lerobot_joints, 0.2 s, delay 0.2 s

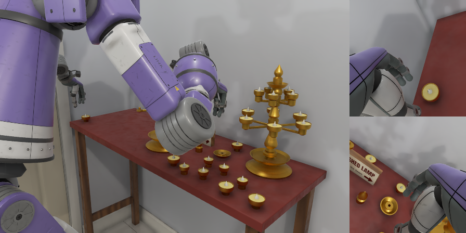R joints 21 38 -2 130 21 -90 37, 426 -291 171, 0 1 -100, 97 -25 0, 52, tips 15 14 124, 24 80 125, 7 80 125, -10 40 66. L joints 44 66 -41 96 31 -52 61, 506 426 99, 4 2 -100, -92 -40 -4, 46, tips 15 -16 125, 24 -78 125, 6 -77 125, -10 -40 66. Torso joints 465. Base. Camera -406 -649 431, 82 49 -29, 51 -86 1
{"right_j1.pos": 21.2, "right_j2.pos": 38.1, "right_j3.pos": -1.6, "right_j4.pos": 129.6, "right_j5.pos": 20.8, "right_j6.pos": -89.6, "right_j7.pos": 36.6, "right_grip.pos": 54, "right_thumb_x.pos": 14.8, "right_thumb_y.pos": 13.5, "right_thumb_z.pos": 124.2, "right_index_x.pos": 24.1, "right_index_y.pos": 80.1, "right_index_z.pos": 125.3, "right_middle_x.pos": 6.6, "right_middle_y.pos": 80.4, "right_middle_z.pos": 125.0, "right_ring_x.pos": -10.2, "right_ring_y.pos": 40.2, "right_ring_z.pos": 65.8, "left_j1.pos": 44.2, "left_j2.pos": 66.2, "left_j3.pos": -41.0, "left_j4.pos": 95.6, "left_j5.pos": 31.1, "left_j6.pos": -51.8, "left_j7.pos": 60.5, "left_grip.pos": 48, "left_thumb_x.pos": 15.0, "left_thumb_y.pos": -16.4, "left_thumb_z.pos": 124.7, "left_index_x.pos": 24.1, "left_index_y.pos": -77.7, "left_index_z.pos": 125.4, "left_middle_x.pos": 6.5, "left_middle_y.pos": -77.2, "left_middle_z.pos": 125.4, "left_ring_x.pos": -9.9, "left_ring_y.pos": -40.4, "left_ring_z.pos": 66.0, "t1.pos": 464.9, "forward.pos": 0.0, "left.pos": 0.0, "turn_left.pos": 0.0}

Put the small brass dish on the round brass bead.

{"right_j1.pos": 24.3, "right_j2.pos": 30.7, "right_j3.pos": -6.8, "right_j4.pos": 122.4, "right_j5.pos": 5.2, "right_j6.pos": -92.6, "right_j7.pos": 47.6, "right_grip.pos": 54, "right_thumb_x.pos": 14.7, "right_thumb_y.pos": 13.6, "right_thumb_z.pos": 124.2, "right_index_x.pos": 24.1, "right_index_y.pos": 80.2, "right_index_z.pos": 125.3, "right_middle_x.pos": 6.5, "right_middle_y.pos": 80.8, "right_middle_z.pos": 124.9, "right_ring_x.pos": -10.2, "right_ring_y.pos": 40.2, "right_ring_z.pos": 65.9, "left_j1.pos": 44.2, "left_j2.pos": 66.1, "left_j3.pos": -41.0, "left_j4.pos": 95.5, "left_j5.pos": 31.1, "left_j6.pos": -51.7, "left_j7.pos": 60.5, "left_grip.pos": 48, "left_thumb_x.pos": 15.1, "left_thumb_y.pos": -16.5, "left_thumb_z.pos": 124.7, "left_index_x.pos": 24.1, "left_index_y.pos": -78.0, "left_index_z.pos": 125.7, "left_middle_x.pos": 6.0, "left_middle_y.pos": -77.6, "left_middle_z.pos": 125.4, "left_ring_x.pos": -9.8, "left_ring_y.pos": -40.3, "left_ring_z.pos": 65.5, "t1.pos": 464.9, "forward.pos": 0.0, "left.pos": 0.0, "turn_left.pos": 0.0}
